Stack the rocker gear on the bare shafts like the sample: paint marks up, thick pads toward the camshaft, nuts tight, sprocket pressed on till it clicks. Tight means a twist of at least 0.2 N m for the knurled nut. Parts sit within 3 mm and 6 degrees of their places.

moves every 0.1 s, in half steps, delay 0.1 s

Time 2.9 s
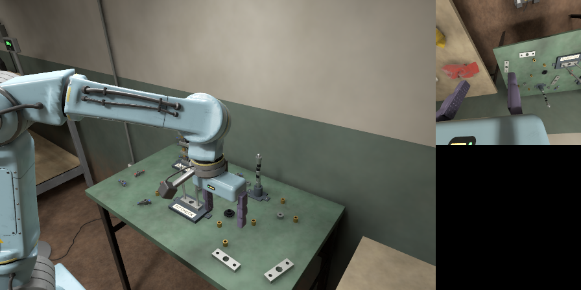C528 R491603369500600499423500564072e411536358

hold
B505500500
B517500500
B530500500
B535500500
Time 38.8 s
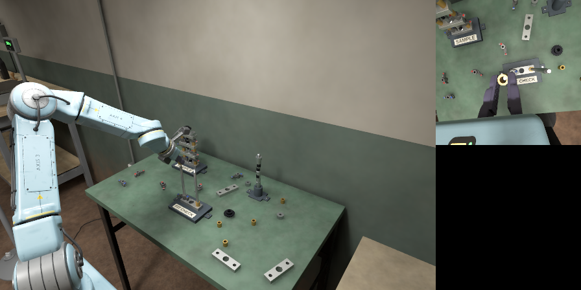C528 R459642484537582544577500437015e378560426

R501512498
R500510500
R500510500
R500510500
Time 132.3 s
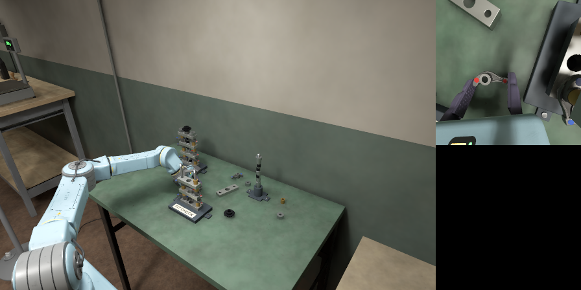C528 R468688499555582487478500403058e373636460

R483418499501476498500
R473406496501462498500
R469406496500452500500e447428473
R469410496500446500500e455428472
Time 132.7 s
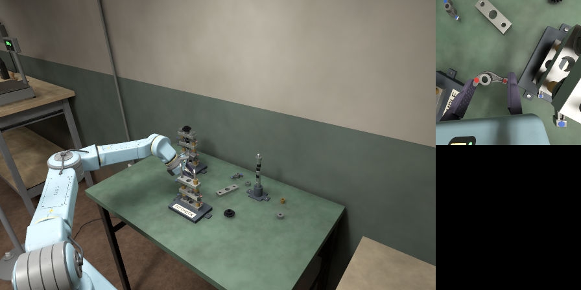C528 R463669499557582502504500400058e364622456

R469418495501446498500e462422469
R470420493501446498500e470416466
R469424490500444500500
R468424483498444499500
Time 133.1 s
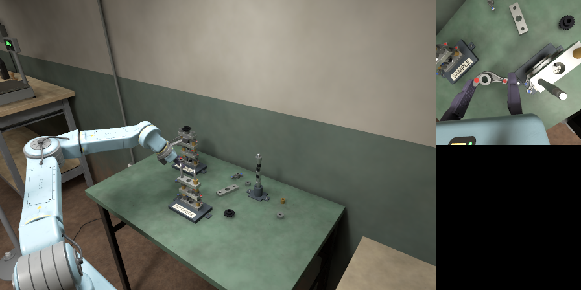C528 R456651498551582526544500410058e357604448

R466420473498444499500
R475442451500450500500e492414450
R494482420500462500500e500436462
R516514406500476500500e512456479
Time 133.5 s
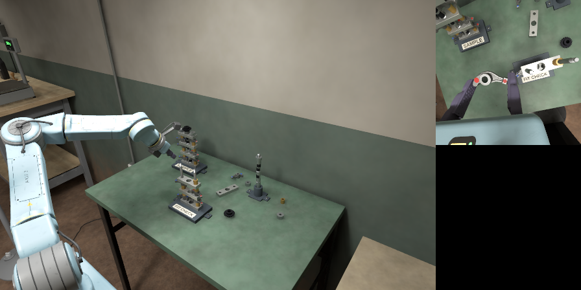C528 R450640486538582542574500432058e355585438

R539520403500490500500e531470495
R561506412e550472506
R576482432498500499500e568470510
R582470448e575470511
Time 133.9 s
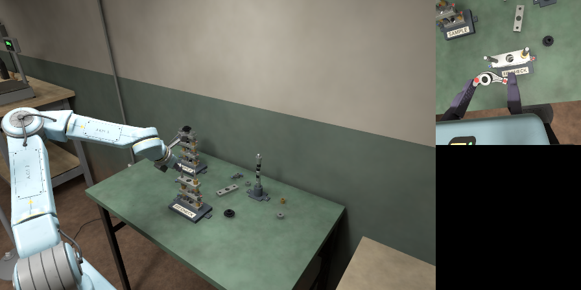C528 R462640468537582544577500436058e365578438

R575474462e571478509
R557488474e557488509
R535506486e538498509
R516514494e521504508
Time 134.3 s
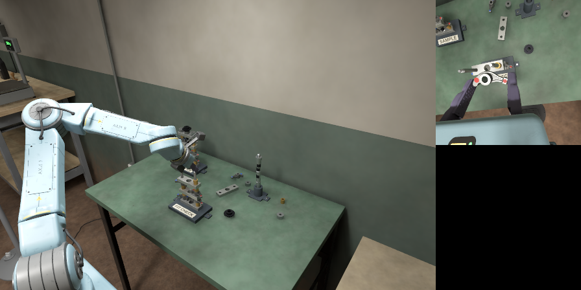C528 R475638462536582544577500436058e377575440

R506510496e508506506
hold
R500500500
hold
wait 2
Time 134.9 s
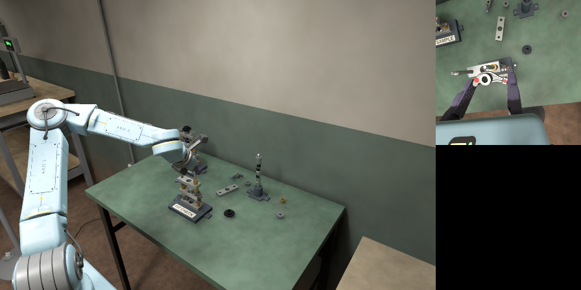C528 R475639461537582544577500436058e378576441

R501500503
R502500505
R502500510
R504500511
R504500511
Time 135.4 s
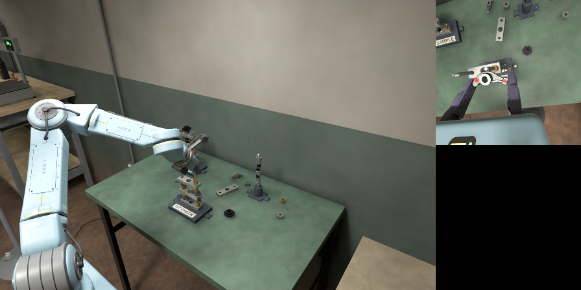C528 R476639463537582544577500436058e378577441

R504500511
R501500512
R502500510500502500500
R502502510
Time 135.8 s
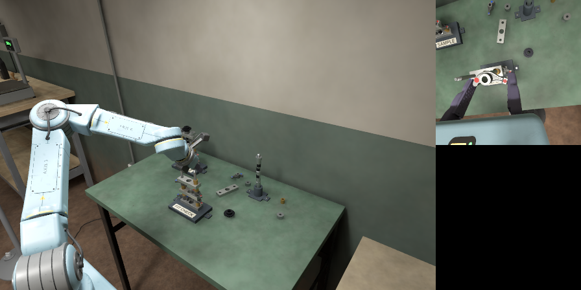C528 R477639465537582544577500436058e379577442

R502504510502502501500
R501506507
R501510503
R500512500
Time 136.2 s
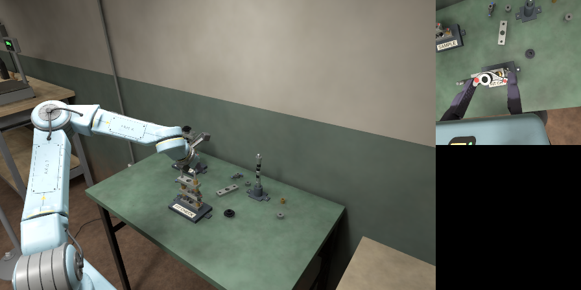C528 R477640467537582544576501435058e379578443

R500510500
R500510500
R500510500
R500510500
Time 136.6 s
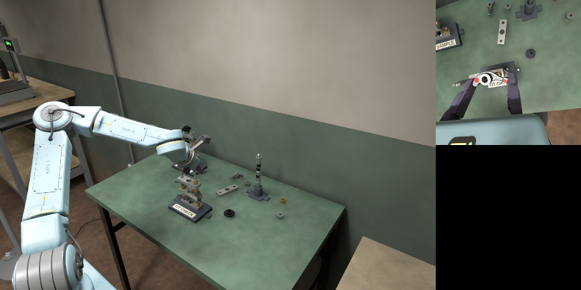C528 R477643467537582544576501435058e380579444

R500510500
R500512500
R500512500
R500514500
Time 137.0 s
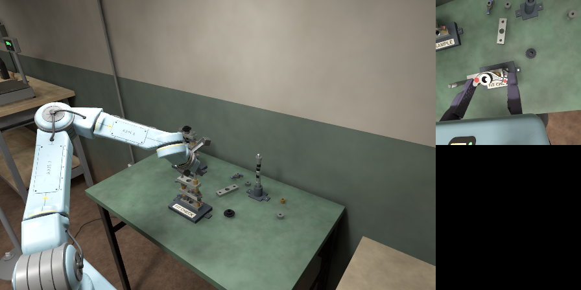C528 R477645467537582545576501435058e380580444

hold
hold
hold
R500510500
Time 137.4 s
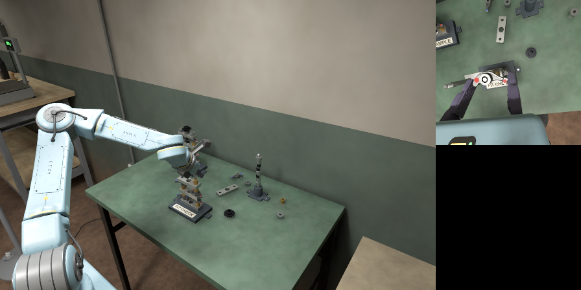C528 R477646467537582544576501435058e380580445

R500522500e499518511
R500528500
R500524500
R500520500
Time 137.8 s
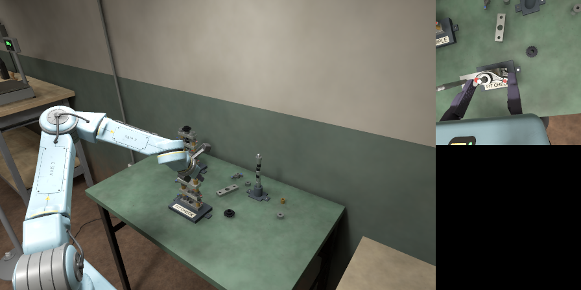C528 R477651467537582544576501435058e381584447

R500516500
hold
R500504500
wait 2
R504502497498500499511
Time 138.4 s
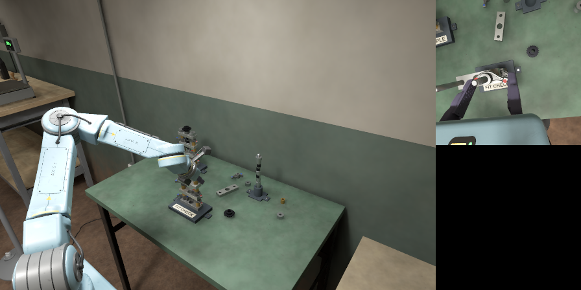C528 R477653467537582544576501435058e381585447

R504502495
R504500497
R499496497
R494484493
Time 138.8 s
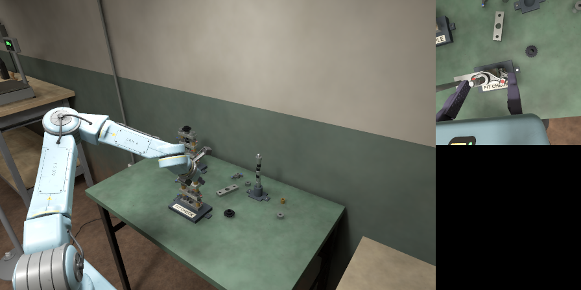C528 R478653466537582544576500435069e381585447

R491470487
R493448497500502500500e483474481
R501432516501506498500e483476481
R524438547504512497500e497494496
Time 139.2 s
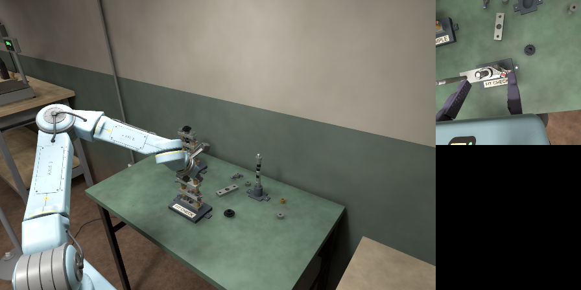C528 R476644465538582543575500434069e378579443

R546452577507518494500e515518516
R557466591508522493500e524536529
R555474594509524491500e529548533
R557486595507526490500e533560538
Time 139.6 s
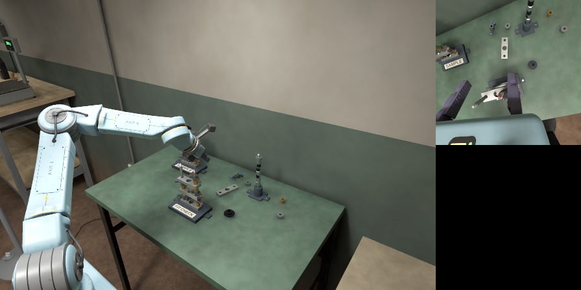C528 R486634482548578541565500424069e383586448

R559500596508528488500e538572542
R557526591509528486500e539588545
R552550582509530486500e538602542
R545572570509530486500e535614538
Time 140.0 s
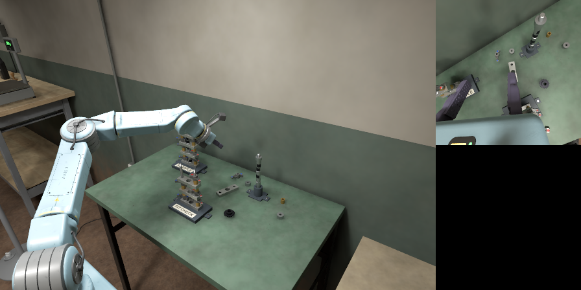C528 R499637501562571533547500412069e391604458

R538584560506528487500
R534592554506526487500
R533598548504526486500
R529598542503522488500
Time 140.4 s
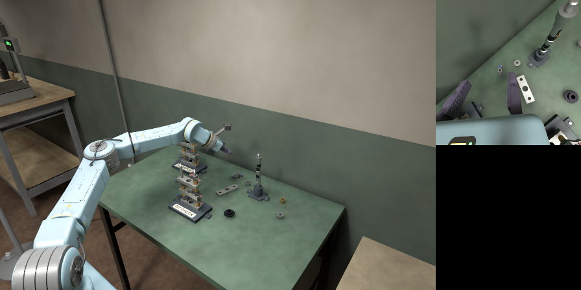C528 R507655514574563521527500404069e400629463

R528598540502518490500
R523586531501514494500
R514574522502508496500
R507552512501504498500
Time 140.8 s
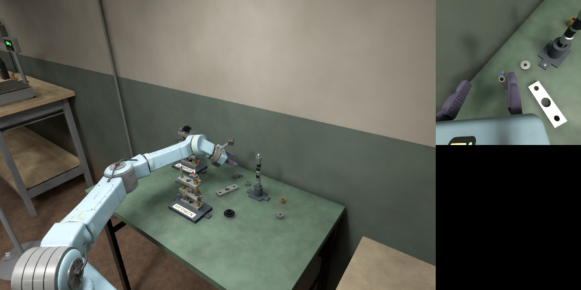C528 R513674522581558511514500401069e411645461

R506536507
R503520504
hold
R499502502
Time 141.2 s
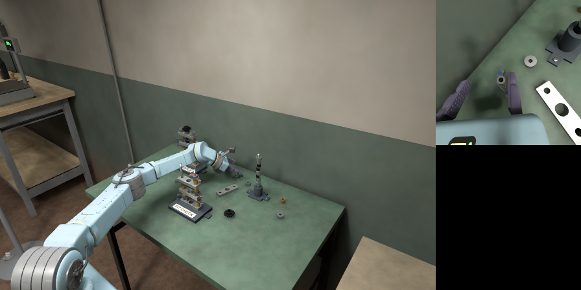C528 R514681523581558510513500401069e414649461

hold
hold
hold
R506512507501500498463
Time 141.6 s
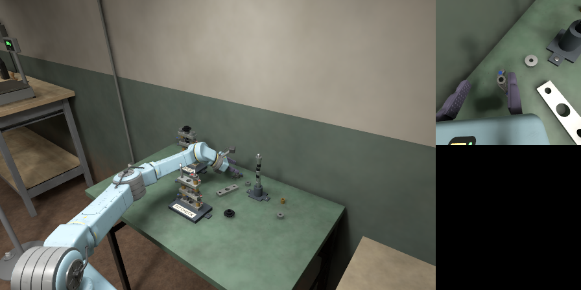C528 R514681523581558510513500401069e414649461

R511526514
R509534509
R505532504
R499526502
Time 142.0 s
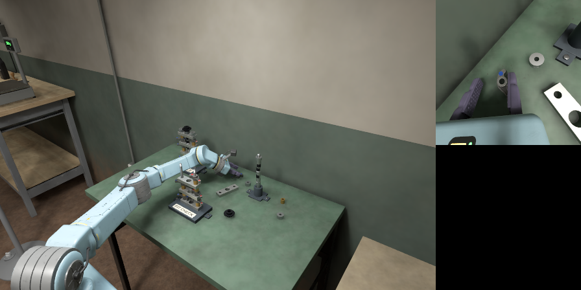C528 R515687525582557511513500401033e420652459

R501522498
hold
R499510502499500502500
hold
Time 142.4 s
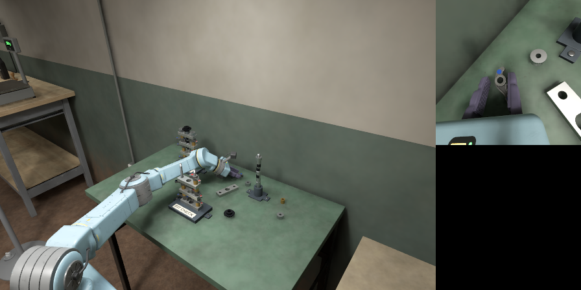C528 R515689525582557511513500401032e420653459

hold
R503508499500500500468
hold
R501510498
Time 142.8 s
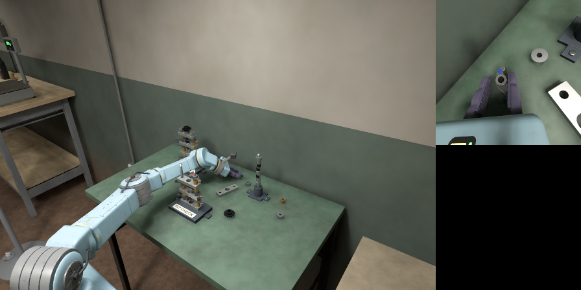C528 R515689526582557511513501401020e420653459

hold
hold
hold
R501508498
R499490497
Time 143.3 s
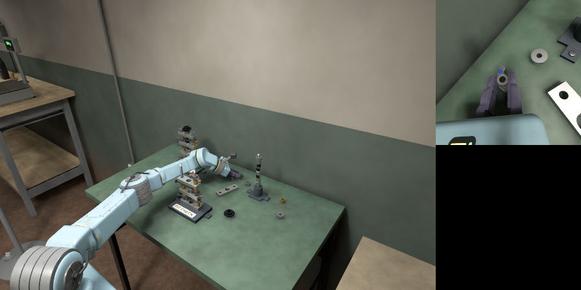C528 R515689526582557511513501401019e420653459

R496464498
R483426499500502500500
R470406493
R459398489500504500500
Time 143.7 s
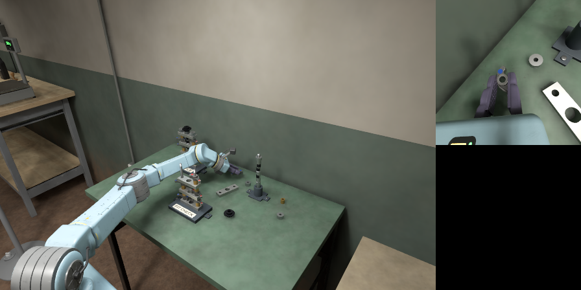C528 R513678525582557510512500401019e413645461

R455396488500506500500
R450396488497508501500
R447396486497508501500
R443400484500510500500
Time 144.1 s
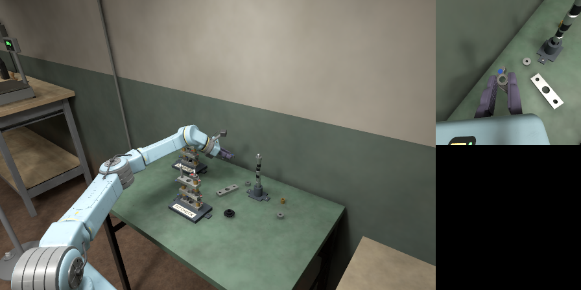C528 R503656522582558506508500400019e401632463

R435404483500510500500e446454497
R425414480498510499500
R415430478500510500500
R401462476500510500500
